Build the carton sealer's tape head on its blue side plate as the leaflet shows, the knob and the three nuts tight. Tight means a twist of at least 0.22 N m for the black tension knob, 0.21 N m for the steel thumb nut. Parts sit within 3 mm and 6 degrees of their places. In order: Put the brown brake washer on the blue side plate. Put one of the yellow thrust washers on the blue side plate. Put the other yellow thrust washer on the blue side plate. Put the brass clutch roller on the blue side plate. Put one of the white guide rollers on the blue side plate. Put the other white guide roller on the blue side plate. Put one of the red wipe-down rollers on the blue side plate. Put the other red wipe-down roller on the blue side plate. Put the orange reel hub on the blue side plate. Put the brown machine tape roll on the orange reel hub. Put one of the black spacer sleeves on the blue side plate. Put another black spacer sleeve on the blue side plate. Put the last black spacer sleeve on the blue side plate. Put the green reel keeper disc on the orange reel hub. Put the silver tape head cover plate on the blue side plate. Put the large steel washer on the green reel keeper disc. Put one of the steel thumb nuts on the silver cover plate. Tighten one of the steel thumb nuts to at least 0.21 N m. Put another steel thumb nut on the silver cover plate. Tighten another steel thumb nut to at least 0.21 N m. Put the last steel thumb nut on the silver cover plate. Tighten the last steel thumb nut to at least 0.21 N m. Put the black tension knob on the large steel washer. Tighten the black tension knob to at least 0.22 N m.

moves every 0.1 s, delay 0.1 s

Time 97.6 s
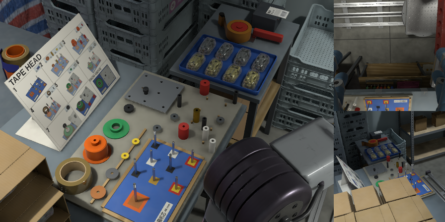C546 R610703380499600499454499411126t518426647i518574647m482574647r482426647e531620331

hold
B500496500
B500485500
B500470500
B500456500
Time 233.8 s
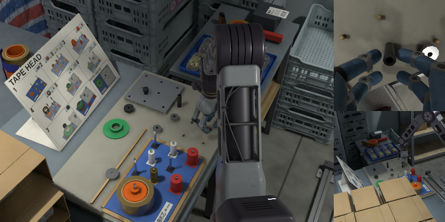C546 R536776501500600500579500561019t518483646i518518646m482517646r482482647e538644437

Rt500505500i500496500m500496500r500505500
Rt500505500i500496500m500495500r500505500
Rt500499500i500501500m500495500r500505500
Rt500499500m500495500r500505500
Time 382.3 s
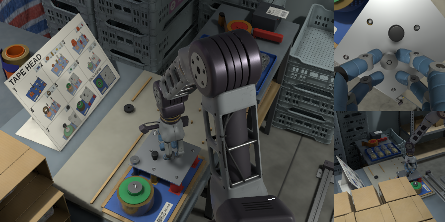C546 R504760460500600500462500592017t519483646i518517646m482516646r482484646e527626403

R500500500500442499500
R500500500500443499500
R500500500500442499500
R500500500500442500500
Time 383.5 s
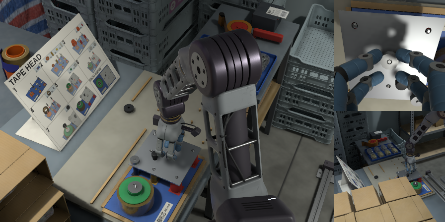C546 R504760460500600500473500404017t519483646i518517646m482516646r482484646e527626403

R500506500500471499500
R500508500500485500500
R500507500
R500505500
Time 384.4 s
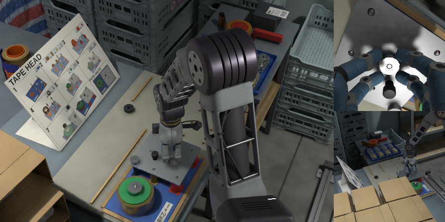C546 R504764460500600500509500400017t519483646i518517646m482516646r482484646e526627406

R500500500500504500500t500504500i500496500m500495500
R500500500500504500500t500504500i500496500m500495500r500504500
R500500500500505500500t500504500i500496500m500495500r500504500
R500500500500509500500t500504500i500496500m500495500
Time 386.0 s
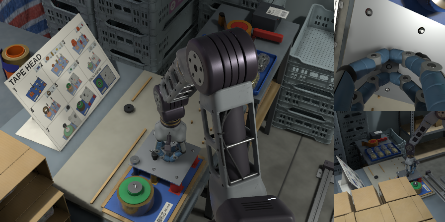C546 R504764460500600500402500517000t519494646i518506646m482505646r482495645e526627406

R500500499500553501500
R501500499500553501500
R500500499500553501500
R500500500500553500500
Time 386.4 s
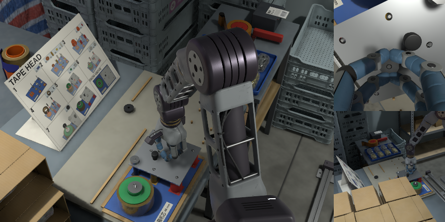C546 R504764460500600500440500580000t519494646i518507646m482505646r482495645e526627406

R500500499500553500500
R500500499500553501500
R500500499500554501500
R500500500500554501500
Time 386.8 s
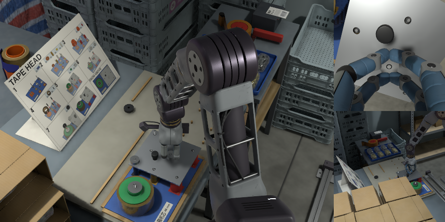C546 R504764460500600500511500599000t519494646i518507646m482505646r482495645e526627406

R499500500500553501500
R499500500500553501500
R499500500500553500500
R499500500500553500500
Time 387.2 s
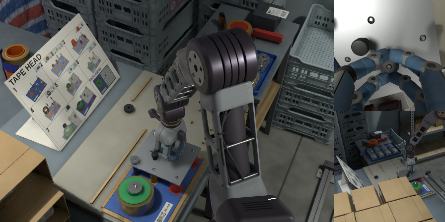C546 R504764460500600500577500564000t519494646i518507646m482504646r482495645e526627406

R499500500500553501500
R499500500500550501500
R500500500500533500500
hold
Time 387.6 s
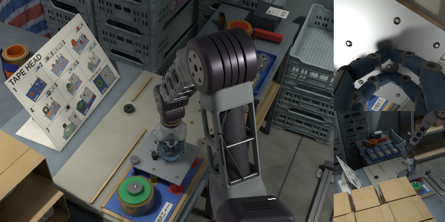C546 R504764460500600500600500498000t519494646i518507646m482504646r482495645e526627406

hold
hold
R499499500500499500500t499508496i500488494m500489494r500509496
R499499500500498500500t499500498i500496497m500498497r500501498
R500496500t499492500i500506500m500508500r500492501
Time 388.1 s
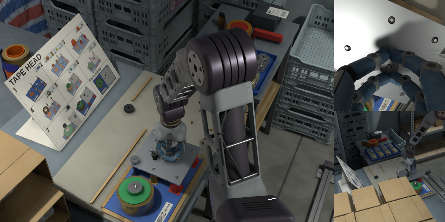C546 R504764460501600500600499494000t519494646i518507646m482504646r482495645e526627406

R500493500500498500500t499490501i500509501m500512501r500489502
R500490500500491500500t499490501i500510501m500512501r500488502
R499492501500481500500m500508501r500493501
R500494500500465500500t500498500i500503500m500503500r500497500
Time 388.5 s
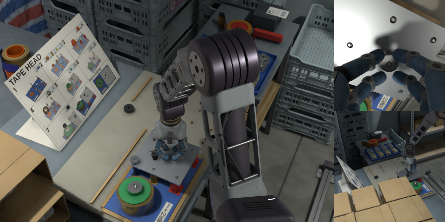C546 R504762460501600500600499500013t518485646i518514647m482514646r482486646e527626404

R500498500500451500500
R500500500500444500500t500501500i500499500r500501500
R500501500500443500500
R500500500500443499500
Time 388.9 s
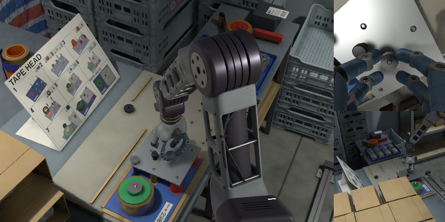C546 R504760460500600500581500558018t518483646i518517647m482517646r482483646e527626403

R500500500500442499500
R500500500500442500500
R500500500500442500500
R500500500500442499500
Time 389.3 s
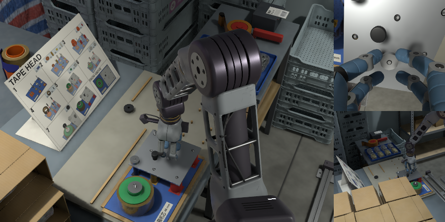C546 R504760460500600500513500599017t518483646i518516647m482517646r482484646e527626403

R500500500500442499500
R500500500500442500500
R500500500500442500500
R500500500500442499500
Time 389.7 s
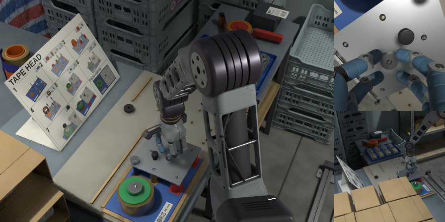C546 R504760460500600500436500577017t518483646i518516647m482517646r482484646e527626403

R500500500500442499500
R500500500500442499500
R500500500500443500500
R500500500500443500500
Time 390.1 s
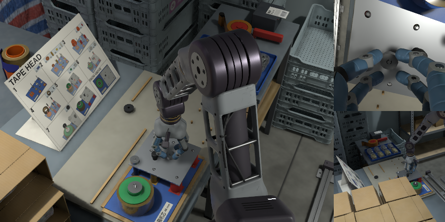C546 R504760460500600500400500504017t518483646i518516647m482517646r482484646e527626403

R500500500500442499500
R500500500500442499500
R500500500500442499500
R500500500500442500500
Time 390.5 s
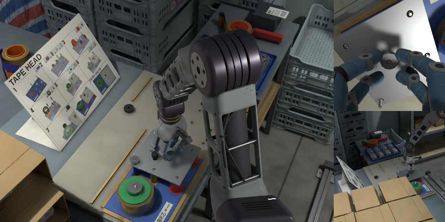C546 R504760460500600500429500430017t518483646i518516647m482517646r482484646e527626403

R500501500500444500500
R500504500500457500500
R500507500500472500500
R500508500500486500500
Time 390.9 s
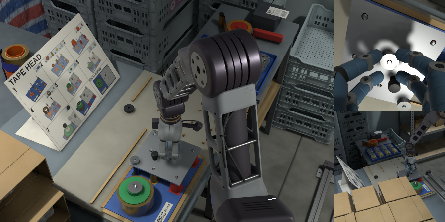C546 R504761460500600500496500400017t518483646i518516647m482517646r482484646e527626404

R500508500
R500505500
hold
hold
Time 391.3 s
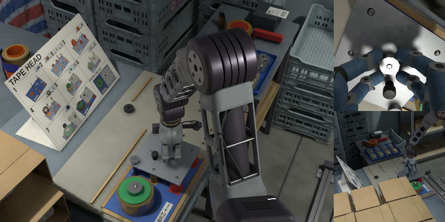C546 R504764460500600500508500400017t518483646i518516647m482517646r482484646e526627406

hold
R500500500500501500500t500503500i500496500m500497500r500503500
R500500500500502500500t500504500i500495500m500495500r500505500
R500500500500503500500t500504500i500495500
R500500500500504500500t500504500i500495500m500495500r500505500
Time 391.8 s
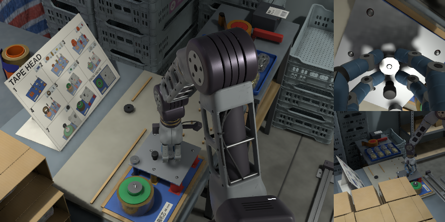C546 R504764460500600500507500400012t518486646i518514647m482515646r482486647e526627406

R500500500500506500500t500504500i500495500m500495500r500505500
R500500500500509500500t500504500i500494500m500495500r500505500
R500500500500516500500t500505500i500494500m500495500r500505500
R500500500500525500500t500505500m500494500r500506500
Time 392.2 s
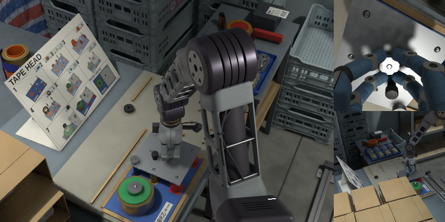C546 R504764460500600500498500400004t518490647i518510647m482510647r482490647e526627406

R500501500500537500500t500505500
R500501500500547500500t500505498i500491496m500493497r500507497
R500501500500552500500t500509496i500485494m500486494r500513494
R500501500500553501500t500512494i500481491m500481491r500518491
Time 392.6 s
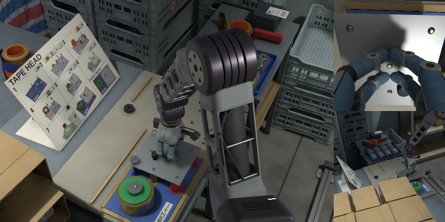C546 R504764460500600500451500413000t519492648i518508648m482508648r482493648e526627406

R500501500500553501500i500482491
R500500500500553501500
R500500500500553500500
R500500500500553500500
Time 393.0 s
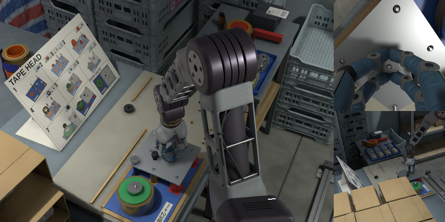C546 R504764460500600500405500470000t519494647i518506647m482506647r482494647e526627406

R500500500500553501500
R500500500500553501500
R500500500500554501500
R500501500500554500500
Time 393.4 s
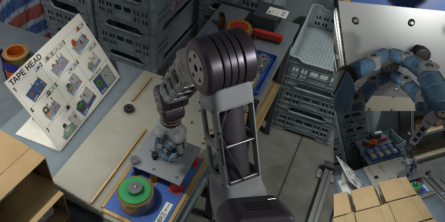C546 R504764460500600500410500544000t519494647i518506647m482506647r482494647e526627406

R500500499500553500500
R500500499500553501500
R500500499500553501500
R500500500500553501500
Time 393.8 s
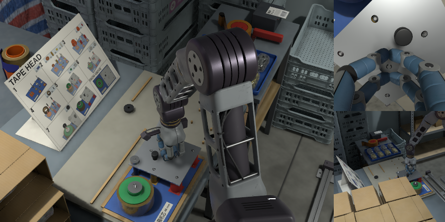C546 R504764460500600501465500594000t519494647i518506647m482505647r482496647e526627406

R500500500500553501500
R500500500500553501500
R499500500500553500500
R499500500500554500500
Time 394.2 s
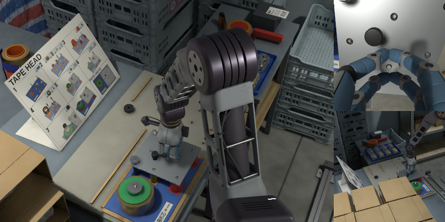C546 R504764460500600501530499595000t519494647i518506647m482505647r482496646e526627406

R499500500500554501500
R499500500500553501500
R499500500500553501500
R499500500500550501500
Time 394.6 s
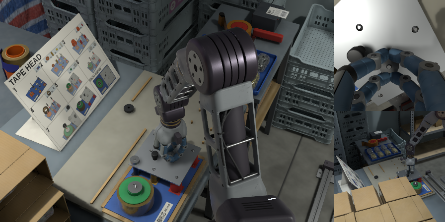C546 R504764460500600500588500548000t519494647i518506647m482505647r482496646e526627406

R500500500500532500500
R500500500500513500500
hold
hold
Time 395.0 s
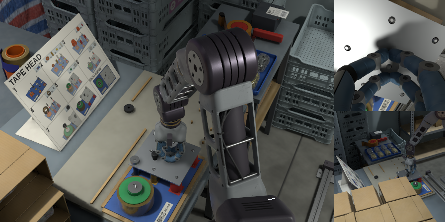C546 R504764460500600500600500493000t520494647i518506647m482505647r482496646e526627406

R499500500500498500500m500485492
R499499500t499506497i500489494m500491495r500508495
R499497500500498500500t499497499i500501498m500503498r500497499
R500494500500498500500t499490500i500509499m500511500r500489500
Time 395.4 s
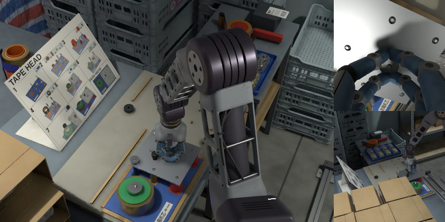C546 R504764460500600500600500494000t520494647i518506647m482505647r482496646e526627406

R500490500500491500500t499490500i500510499m500511500r500488500
R500489500500482500500t499491501i500510500m500511501r500488501
R500493500500465500500t500497500i500505500m500505500r500494500
R500498500500451500500m500501500r500498500
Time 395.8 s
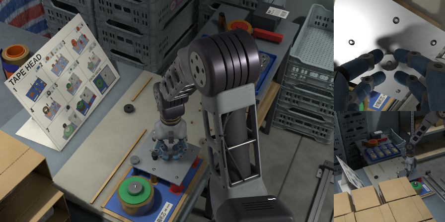C546 R504761460500600500600500507015t518484647i518515646m482516646r482485646e527626404

R500500500500444499500t500501500r500501500
R500501500500443499500
R500500500500442499500
R500500500500442500500
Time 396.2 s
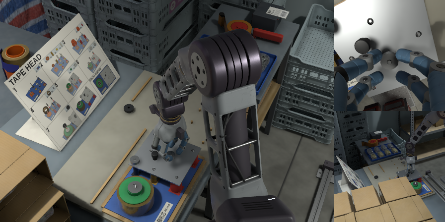C546 R504761460500600500568499573018t518483647i518517646m482517646r482483646e527626403

R500500500500442500500
R500500500500442499500
R500500500500442499500
R500500500500442499500
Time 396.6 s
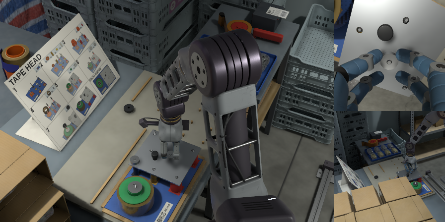C546 R504761460500600500492500600017t518484647i518517646m482517646r482483646e527626403

R500500500500442500500
R500500500500442500500
R500500500500442499500
R500500500500442499500
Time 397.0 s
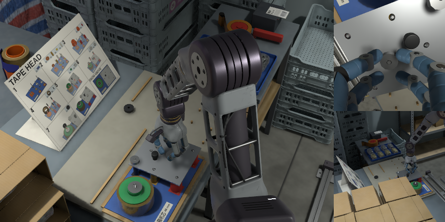C546 R504761460500600500421500562017t518484647i518517646m482517646r482483646e527626403

R500500500500442499500
R500500500500443499500
R500500500500442499500
R500500500500442500500
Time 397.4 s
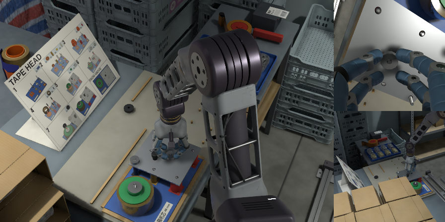C546 R504761460500600500401501484017t518484647i518517646m482517646r482483646e527626403

R500500500500442500500
R500500500500442499500
R500500500500442499500
R500501500500445499500
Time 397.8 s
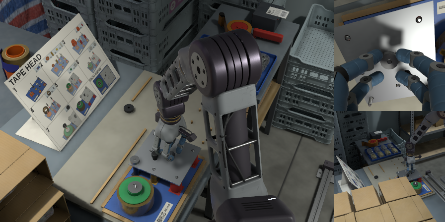C546 R504761460500600500445500416017t518484647i518517646m482517646r482483646e527626403

R500504500500457500500
R500507500500471500500
R500509500500486500500
R500509500
